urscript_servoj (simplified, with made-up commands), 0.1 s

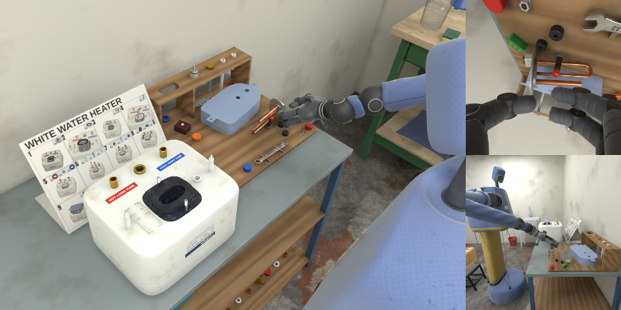R joints 103 84 -131 126 -6 -45 -4, 736 -506 137, 84 -7 -53, -5 98 -21, 18, tips 0 -21 159, 15 20 160, -15 19 160. Torso joints 705. Base. Camera -12 527 1113, 50 -52 -70, -67 -74 7
servoj([1.7998, 1.4687, -2.2918, 2.2053, -0.1094, -0.7776, -0.0749])
rq_move(226)
set_thumb([0.000, -0.021, 0.159])
set_index([0.015, 0.020, 0.160])
set_middle([-0.015, 0.019, 0.160])
set_torso([0.705])
set_base([0.000, 0.000, 0.0000])

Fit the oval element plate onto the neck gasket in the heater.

servoj([1.7421, 1.4667, -2.3091, 2.1475, 0.0685, -0.7265, -0.1949])
rq_move(225)
set_base([0.000, 0.000, -0.0001])
